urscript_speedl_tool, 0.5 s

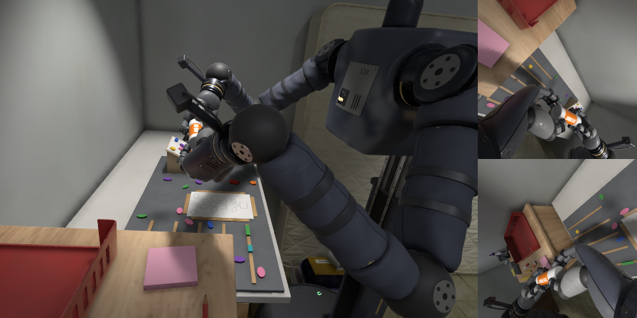R -81 186 597, 15 0 -99, -49 87 -8, 22, tips 16 30 124, 24 65 125, 6 69 125, -10 42 56, -22 42 51. L -62 189 506, -17 0 99, 49 -87 8, 25, tips 16 -30 122, 23 -70 124, 6 -70 123, -10 -40 65, -21 -39 58. Base. Camera 531, 4 40 92, 100 -9 0

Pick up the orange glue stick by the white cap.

speedl(in_tool([0.000, 0.000, 0.000, 0.00, 0.00, 0.00]), a=5) # right
rq_move(237) # right
set_thumb([0.000, 0.000, 0.000]) # right
set_index([0.000, 0.000, 0.000]) # right
set_middle([0.000, 0.000, 0.000]) # right
set_ring([0.000, 0.000, 0.000]) # right
set_little([0.000, 0.000, 0.000]) # right
speedl(in_tool([0.000, 0.000, 0.039, 0.00, 0.00, 0.00]), a=5) # left
rq_move(255) # left
set_thumb([0.001, -0.018, -0.004]) # left
set_index([0.000, 0.014, -0.001]) # left
set_middle([0.000, 0.015, -0.002]) # left
set_ring([0.000, 0.000, -0.001]) # left
set_little([0.000, -0.001, -0.002]) # left
set_base([0.000, 0.000, 0.000])
